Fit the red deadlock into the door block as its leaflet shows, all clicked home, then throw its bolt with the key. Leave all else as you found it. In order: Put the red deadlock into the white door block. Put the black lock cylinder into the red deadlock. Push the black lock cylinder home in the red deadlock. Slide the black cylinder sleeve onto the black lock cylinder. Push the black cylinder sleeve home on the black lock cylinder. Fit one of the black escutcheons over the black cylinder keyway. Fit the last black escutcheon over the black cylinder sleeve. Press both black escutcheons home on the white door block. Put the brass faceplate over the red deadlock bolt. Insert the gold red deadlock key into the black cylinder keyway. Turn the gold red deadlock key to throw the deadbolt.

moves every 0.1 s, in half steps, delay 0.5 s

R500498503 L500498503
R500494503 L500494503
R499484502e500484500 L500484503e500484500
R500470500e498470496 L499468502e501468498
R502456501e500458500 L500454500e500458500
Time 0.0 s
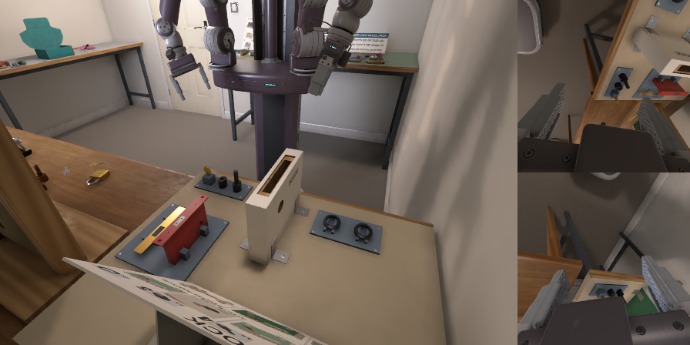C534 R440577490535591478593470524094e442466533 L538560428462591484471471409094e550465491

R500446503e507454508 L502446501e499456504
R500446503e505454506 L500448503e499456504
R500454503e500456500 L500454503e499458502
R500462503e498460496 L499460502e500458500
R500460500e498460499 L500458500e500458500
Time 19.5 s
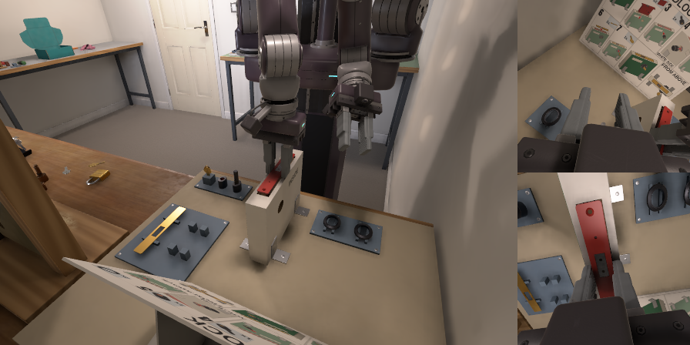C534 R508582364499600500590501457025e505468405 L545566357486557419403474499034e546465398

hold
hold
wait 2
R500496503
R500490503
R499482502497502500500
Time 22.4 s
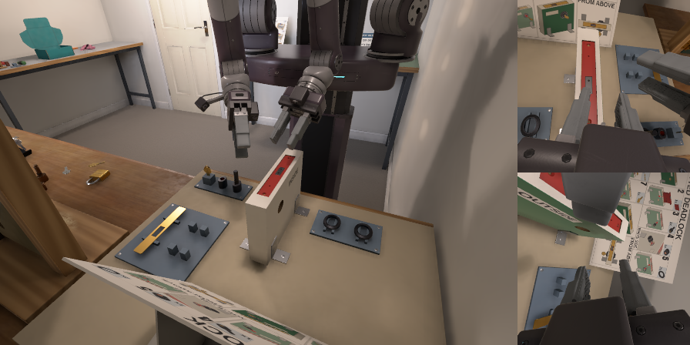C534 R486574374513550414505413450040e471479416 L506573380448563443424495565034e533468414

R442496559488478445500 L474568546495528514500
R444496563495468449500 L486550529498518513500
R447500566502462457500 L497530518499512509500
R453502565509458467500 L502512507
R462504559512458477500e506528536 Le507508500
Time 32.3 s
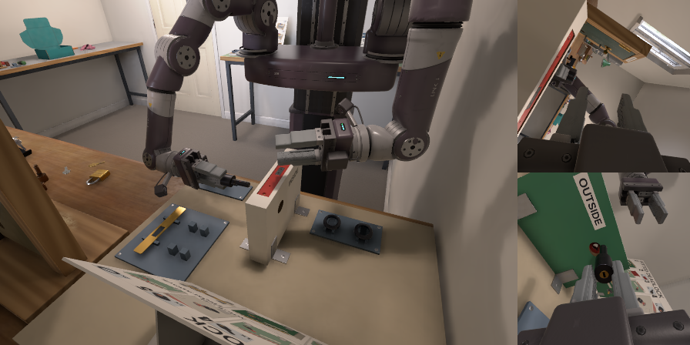C534 R480594369586500450495400492023e451534420 L510564352401506509491407463040e573495364

hold
hold
hold
R499498502
hold
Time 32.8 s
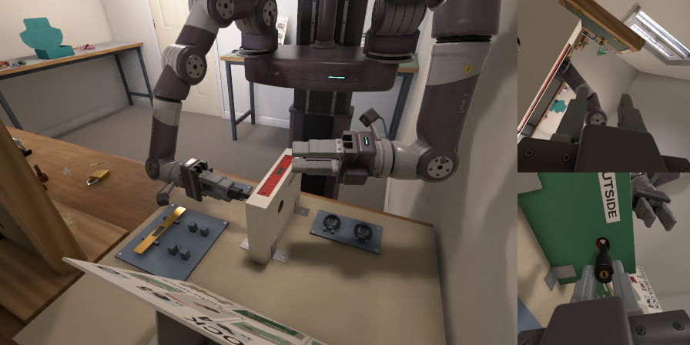C534 R482596365587501450500400499023e453535419 L514564349401503513492408461040e575497362

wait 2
R506498499
R512498497
R521498491
R528496488500502500500
R528496488
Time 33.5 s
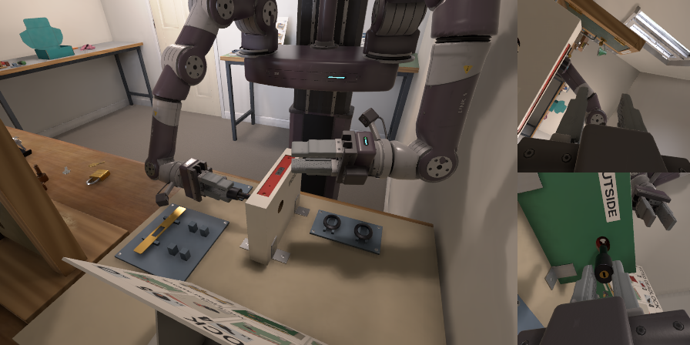C534 R481596365587501450500400499023e453536419 L514564349401503513492408461040e575497362

R523498492
R515498496
R508498499
hold
hold
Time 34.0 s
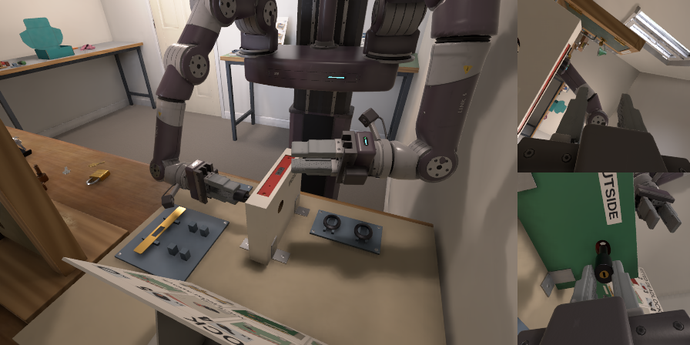C534 R487596362586501449500400499023e456535417 L514564348401503513492408461040e575497363

R502496501
hold
R502498501
R504498501
R510498497
R519498494
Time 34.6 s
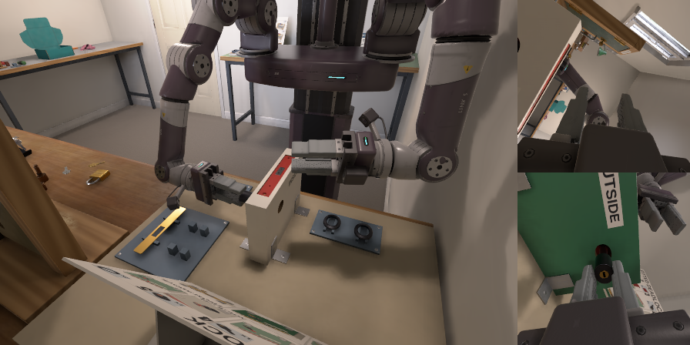C534 R489596361586501449500400499023e457534416 L514564349401503513492408461040e575497362

R526498492
R526496492500502500500
R523496492
R523498492
R524498490
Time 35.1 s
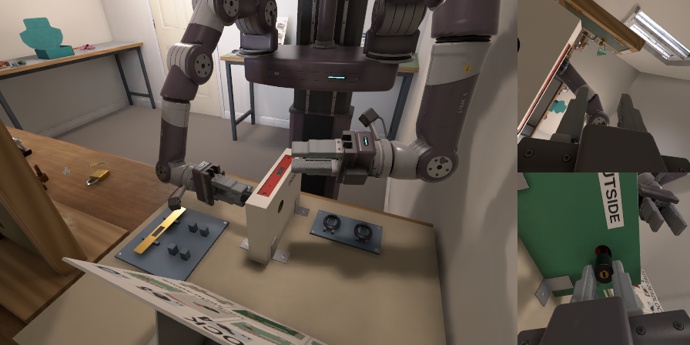C534 R491596360586501449500400499023e459534415 L514564349401503513492408461040e575497362

R524498490
R520498493
R524498490
R527498490
hold
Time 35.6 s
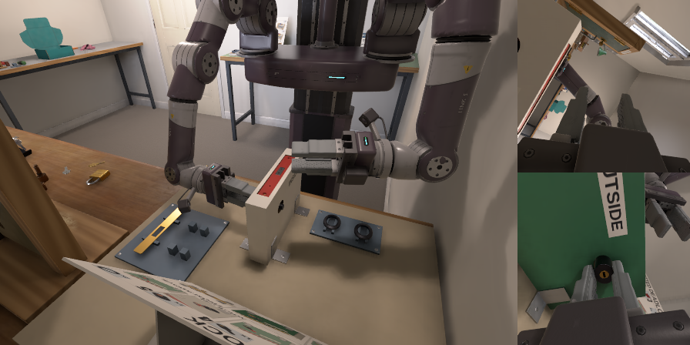C534 R498596358586501449500400498023e463533412 L514564349401503513492408461040e575497362

hold
hold
hold
R515498496499498502510
R511498498499496502508
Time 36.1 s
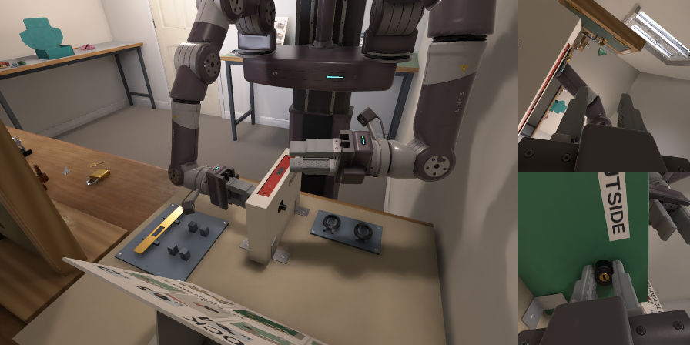C534 R499596357586501448500400499024e464533412 L513564349401503513492408461040e575497362

R503492502498492499500
R494492505500490500500
R486496509500490500500
R479498512500490500500
R483498510
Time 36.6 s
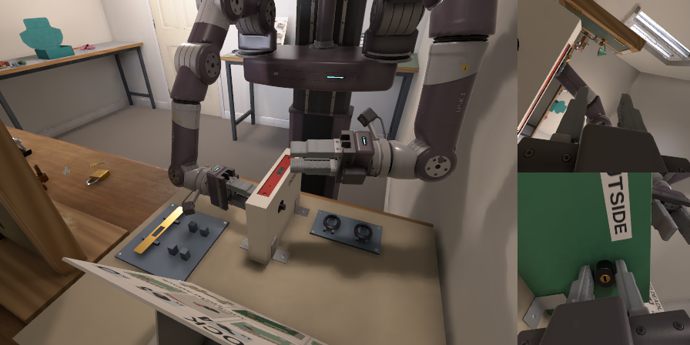C534 R499597357586501450501400499032e464534412 L513564348401503513492408461040e575497362

R488498506500496500500
hold
hold
hold
R502498501500500500468
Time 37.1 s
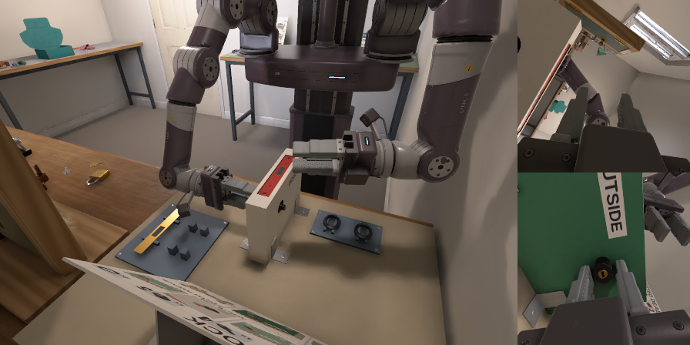C534 R496596358590501457501400499031e461536412 L514564348401503512492408461040e575497362

hold
hold
hold
hold
R503498502
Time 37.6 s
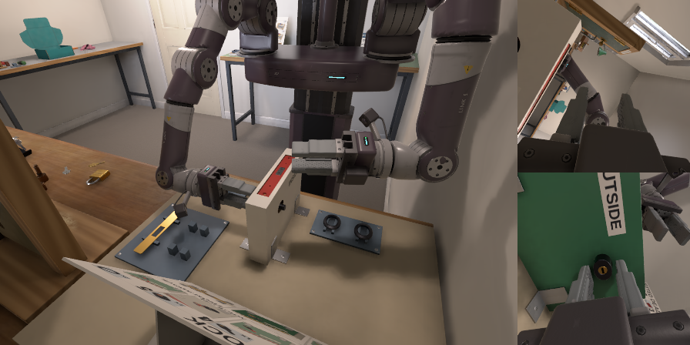C534 R495596359591501458500400499024e461536412 L514564349401503513492408461040e575497362

R504498501
R508498499
R512498497
R518498493
R520498493
R527498490
hold
